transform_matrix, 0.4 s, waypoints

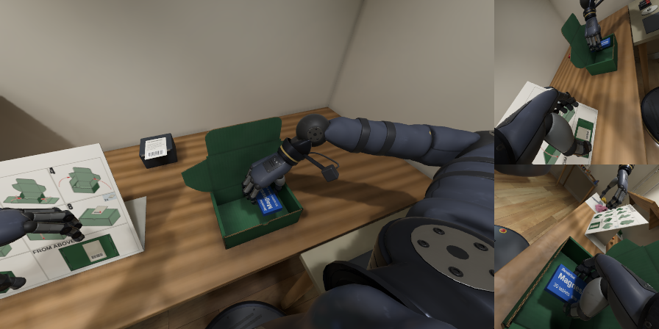R 360 -216 94, 7 1 -100, 12 99 2, 51, tips 14 8 124, 21 74 125, 4 74 125, -13 74 121, -27 90 109. L 375 215 188, 2 -5 -100, -50 86 -5, 72, tips 15 -3 124, 21 -90 126, 4 -91 125, -13 -91 122, -28 -93 108. Base. Head -28 45. Camera 123 -37 516, 62 -33 -71, -47 -88 0
right matrix: -0.991 0.117 0.066 0.360 0.118 0.993 0.014 -0.216 -0.064 0.021 -0.998 0.094; gripper: 0.051; thumb: 0.014 0.008 0.124; index: 0.021 0.074 0.125; middle: 0.004 0.074 0.125; ring: -0.013 0.074 0.121; little: -0.027 0.090 0.109
left matrix: -0.865 -0.501 0.023 0.375 -0.501 0.864 -0.045 0.215 0.003 -0.051 -0.999 0.188; gripper: 0.072; thumb: 0.015 -0.003 0.124; index: 0.021 -0.090 0.126; middle: 0.004 -0.091 0.125; ring: -0.013 -0.091 0.122; little: -0.028 -0.093 0.108
base: 0.000 0.000 0.000
head: -0.488 0.787

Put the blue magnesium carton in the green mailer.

right matrix: -0.990 0.118 0.071 0.362 0.119 0.993 0.017 -0.213 -0.069 0.025 -0.997 0.028; gripper: 0.036; thumb: 0.015 0.020 0.124; index: 0.021 0.067 0.124; middle: 0.004 0.071 0.124; ring: -0.013 0.072 0.121
left matrix: -0.865 -0.501 0.023 0.374 -0.501 0.864 -0.045 0.214 0.003 -0.051 -0.999 0.188; gripper: 0.073; thumb: 0.015 -0.003 0.125
